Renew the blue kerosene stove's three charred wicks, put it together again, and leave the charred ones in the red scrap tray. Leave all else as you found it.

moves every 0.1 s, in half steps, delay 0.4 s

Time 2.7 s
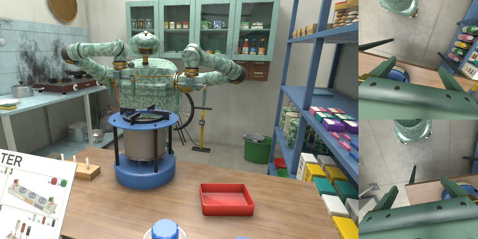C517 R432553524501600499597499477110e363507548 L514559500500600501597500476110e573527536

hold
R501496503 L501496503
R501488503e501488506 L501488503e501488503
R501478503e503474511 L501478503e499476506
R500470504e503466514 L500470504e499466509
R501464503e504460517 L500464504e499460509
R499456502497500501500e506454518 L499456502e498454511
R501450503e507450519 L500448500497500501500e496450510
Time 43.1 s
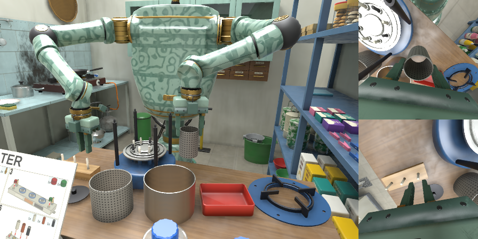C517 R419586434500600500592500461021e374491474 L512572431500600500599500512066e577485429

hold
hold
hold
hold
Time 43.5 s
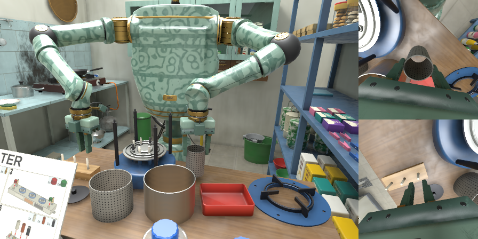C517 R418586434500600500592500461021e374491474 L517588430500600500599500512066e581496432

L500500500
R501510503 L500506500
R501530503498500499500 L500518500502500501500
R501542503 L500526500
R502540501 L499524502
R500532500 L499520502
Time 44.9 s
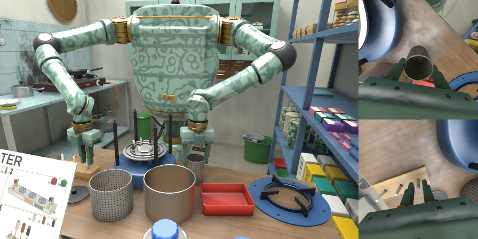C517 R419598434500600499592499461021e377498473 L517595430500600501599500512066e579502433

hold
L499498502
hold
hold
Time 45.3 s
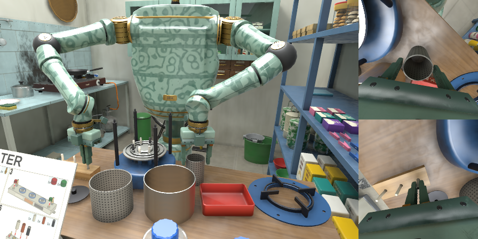C517 R419598434500600499592499461007e377498473 L517596430500600501599500512077e579502433

hold
L500474500
L500446500
L496426502
L488418509
L469416516
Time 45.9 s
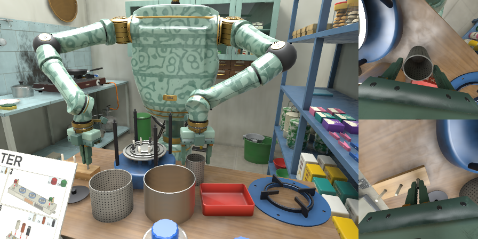C517 R419598434500600499592499461007e377498473 L517595430500600501599500512077e579502433

L452420525
L442422530
L438424532
L440426533
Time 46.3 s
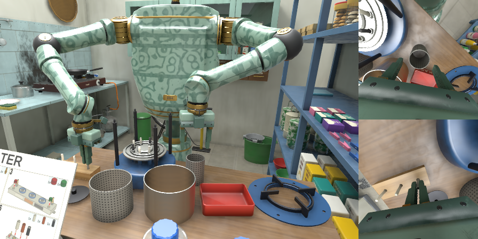C517 R419598434500600499592499461007e377498473 L515578431499600500599501512077e581493431

L440428533
L434434535500502500500
L428444538
L421466541500500500500
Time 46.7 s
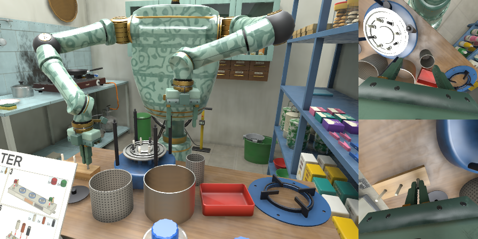C517 R419598434500600499592499461007e377498473 L504563436500600500599500513077e572482427

L418492541
L434522535500500500500e426520506
L458546523500500500500e447540505
L479570511e470556503
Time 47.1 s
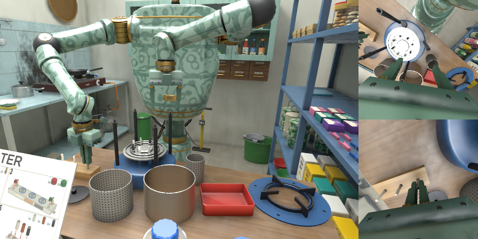C517 R419598434500600499592499461007e377498473 L487548445500600500599500512077e556471426

L493582503e487562502
L499578502e493562503
L500564500
L503536499
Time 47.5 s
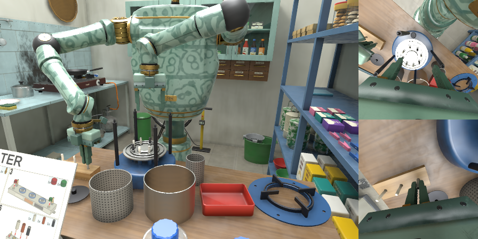C517 R418598434500600499592499461007e377498473 L474554452501600500599499512077e539473427

L502510501
L502500501
hold
L502502501500500500460
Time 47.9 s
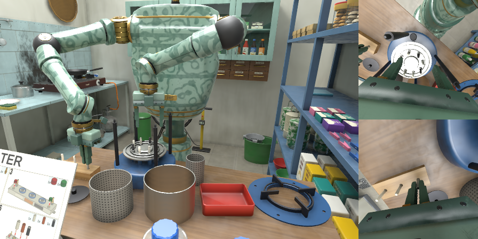C517 R418598434500600499592500461007e377498473 L473570452501600500599499512077e536486428

L502514501500500500460
L500528500500500500462
L499536502
L499538502
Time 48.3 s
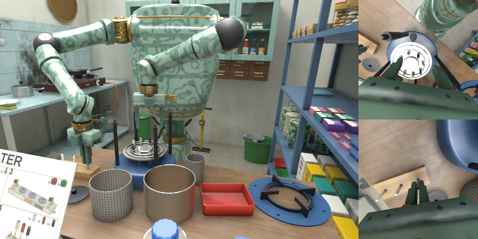C517 R419598434500600499592499461007e377498473 L474570452500600499599500512074e536487428

L501534503498498499500
L502528501
L500524500500500500500
L500520500
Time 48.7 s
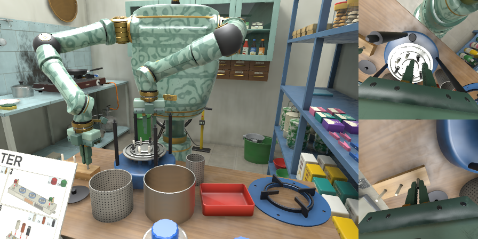C517 R419598434500600499592500461007e377498473 L474577452500600500599500512021e536491429

L502516501
L502512501
L500508500
hold
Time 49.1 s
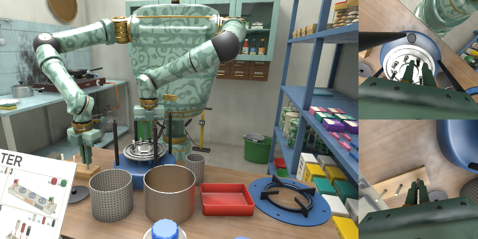C517 R419598434500600499592499461007e377498473 L474583452501600499599499513021e535495430

hold
hold
L500498500500500500479
hold
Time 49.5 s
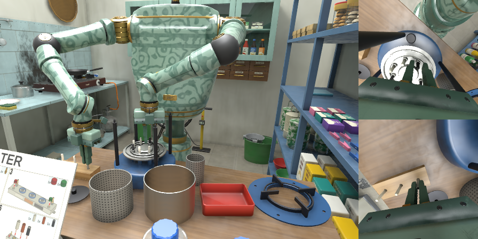C517 R419598434500600499592499461007e377498473 L474586452501600499599499513021e535498431

hold
hold
hold
hold
R500484500 L502484501
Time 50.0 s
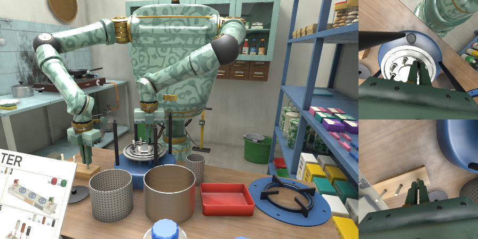C517 R419598434500600499592499461007e377498473 L474585452501600499599499512006e535498431

R500468500 L502466501
R502450501 L502446501
R502436501 L502432501
R504420500 L507422497
R514412504501502498500 L515422488498500499500
R536420510503504499500 L536444468494500499500
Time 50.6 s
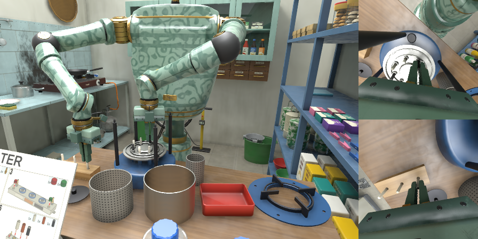C517 R418595434500600499592499461007e376496473 L474582452501600499599499513006e535495430

R561436516502506501500 L558474451489500498500
R581452521500508500500 L574494437487500499500e572486490
R592464526500508500500 L580506432485500498500e579500494
R593470529500508500500 L580516432485500498500e578504499
